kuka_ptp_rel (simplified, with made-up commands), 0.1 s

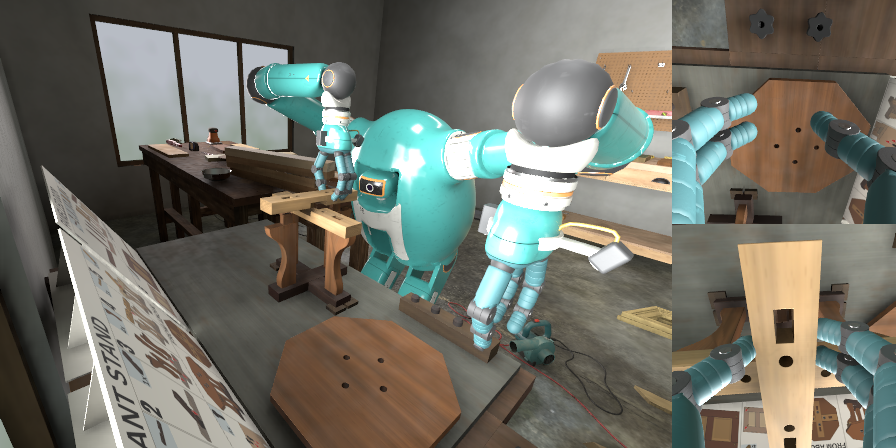R joints 132 34 -74 101 108 -88 6, 385 77 1040, 8 5 -100, 0 100 5, 37, tips 0 -27 144, 12 28 146, -12 28 146. L joints 104 90 -72 67 -79 99 2, 523 526 1015, 1 -1 -100, 100 0 1, 39, tips 0 28 145, 12 -28 147, -12 -28 146. Torso joints 419. Base. Camera 870 629 1248, -63 -69 -36, -75 66 5

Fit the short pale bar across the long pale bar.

R: PTP_REL {A1 -0.25, A2 0.04, A3 -0.17, A4 0.59, A5 -0.57, A6 0.44, A7 0.30}
R: GRIP(22.4)
L: PTP_REL {A1 -0.02, A2 -0.02, A3 -0.01, A4 -0.08, A5 0.01, A6 -0.02, A7 -0.07}
L: GRIP(38.7)
